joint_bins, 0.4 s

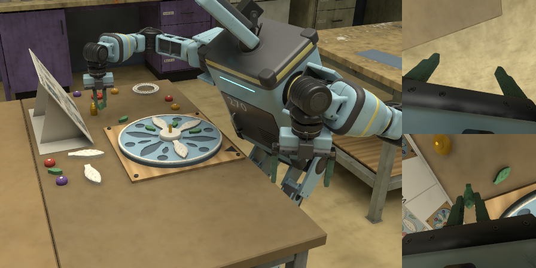R joints 110 84 -77 105 90 -94 -44, 426 -498 87, 0 0 -100, -91 42 0, 21. L joints 154 78 -100 98 -79 113 -115, 422 496 243, 0 0 -100, -69 72 0, 110. Torso joints 383. Base. Camera 1189 1075 835, -56 -69 -46, -78 62 1

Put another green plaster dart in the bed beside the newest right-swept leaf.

125 112 137 170 131 122 194 37 128 128 128 128 128 128 128 255 128 128 128 128
